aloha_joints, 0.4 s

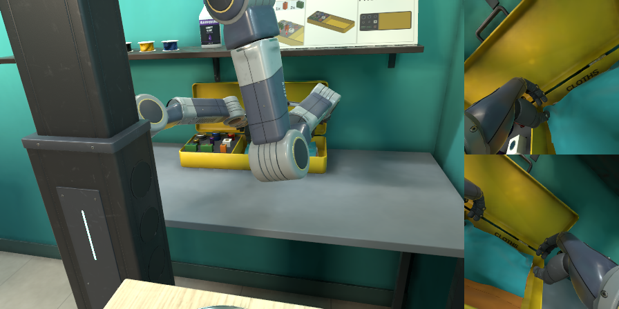R joints -66 -17 82 96 46 -38 -30, 500 -323 113, 39 8 -92, 92 3 39, 23, tips 15 28 124, 24 66 125, 7 66 125, -10 41 66, -21 39 59. L joints 101 -37 -115 56 -87 -32 66, 547 -110 64, 38 -1 -93, -93 -4 -38, 18, tips 15 -30 125, 23 -63 126, 6 -63 125, -10 -40 66, -21 -39 60. Torso joints 610. Base. Camera -551 -370 480, 88 27 -39, 26 -96 -6
[1.767, -0.649, -2.015, 0.975, -1.513, -0.560, 1.148, 0.19, 0.015, -0.030, 0.125, 0.023, -0.063, 0.126, 0.006, -0.063, 0.125, -0.010, -0.040, 0.066, -0.021, -0.039, 0.060, -1.147, -0.302, 1.424, 1.667, 0.804, -0.657, -0.524, 0.24, 0.015, 0.028, 0.124, 0.024, 0.066, 0.125, 0.007, 0.066, 0.125, -0.010, 0.041, 0.066, -0.021, 0.039, 0.059, 0.610, 0.000, 0.000, 0.000]

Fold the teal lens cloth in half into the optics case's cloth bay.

[1.793, -0.669, -1.965, 0.901, -1.650, -0.510, 1.246, 0.19, 0.015, -0.031, 0.125, 0.023, -0.063, 0.125, 0.006, -0.063, 0.125, -0.010, -0.040, 0.066, -0.021, -0.039, 0.060, -1.148, -0.302, 1.426, 1.668, 0.803, -0.658, -0.524, 0.24, 0.015, 0.028, 0.124, 0.024, 0.065, 0.125, 0.007, 0.066, 0.125, -0.010, 0.041, 0.066, -0.022, 0.039, 0.060, 0.610, 0.000, 0.000, 0.000]
